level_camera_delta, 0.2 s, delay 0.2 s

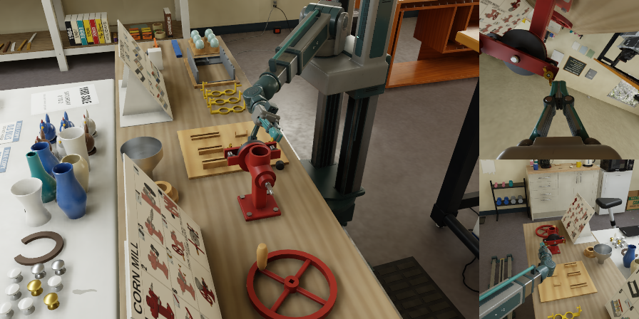R 100 634 1015, 24 0 -97, 86 46 21, 0. Base. Camera 771, 0 58 82, 100 1 0

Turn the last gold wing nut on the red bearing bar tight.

R459493490498500509500 B500500500
